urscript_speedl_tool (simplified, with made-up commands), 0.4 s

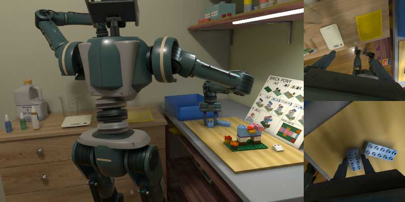R 304 436 1282, 0 100 -1, 100 0 -10, 40. L -282 63 1444, 0 100 0, 95 0 -32, 110. Base. Camera 465, -1 23 97, 100 4 0

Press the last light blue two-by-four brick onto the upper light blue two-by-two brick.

right: speedl(in_tool([0.001, 0.001, 0.003, 0.00, 0.00, 0.00]), a=5)
right: rq_move(254)
left: speedl(in_tool([0.000, 0.000, 0.000, 0.00, 0.00, 0.00]), a=5)
left: rq_move(0)
set_base([0.000, 0.000, 0.000])
